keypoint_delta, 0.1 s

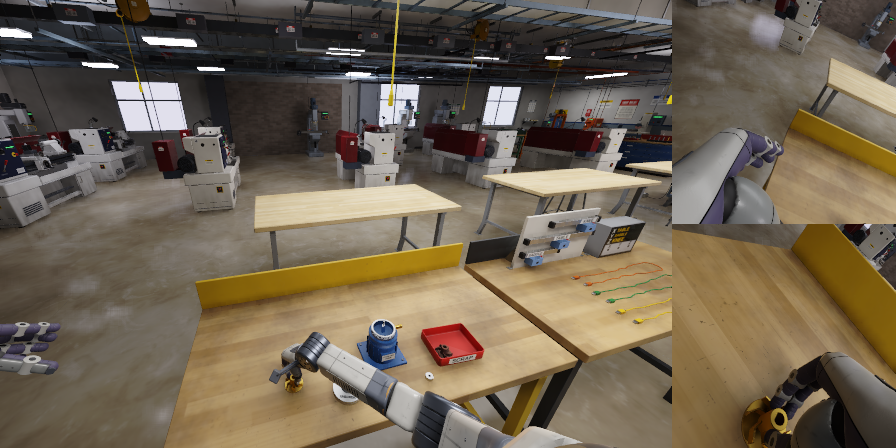R -131 752 541, 0 100 0, -62 0 79, 17, tips 15 29 125, 24 61 126, 6 59 125, -10 43 56, -22 41 51. L -440 331 285, 61 58 53, 72 -14 -68, 96, tips 15 12 123, 21 -106 124, 4 -106 125, -13 -107 122, -28 -104 102. Base. Camera 1644, 0 40 92, 100 0 0

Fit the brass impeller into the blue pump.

R499501500505499484497499516t500493500i500510500m500510500r500498503l500498502 L500500500 B500500500
